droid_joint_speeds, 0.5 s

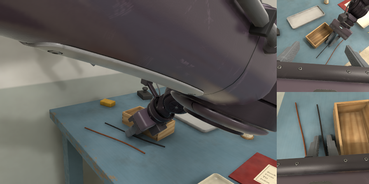R joints 68 0 -88 48 -51 17 -144, 526 177 16, -11 68 -73, 99 16 0, 18. L joints -5 54 28 126 -80 -7 -107, 469 282 222, 59 -46 -67, -62 -79 0, 110. Torso joints 736. Camera 170 -306 345, 57 75 -33, 80 -59 5

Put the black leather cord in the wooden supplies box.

[0.00, -0.01, -0.01, -0.02, 0.00, 0.00, 0.00, 1.00, 0.00, 0.00, 0.00, -0.01, 0.00, 0.00, 0.00, 0.00, 0.000]
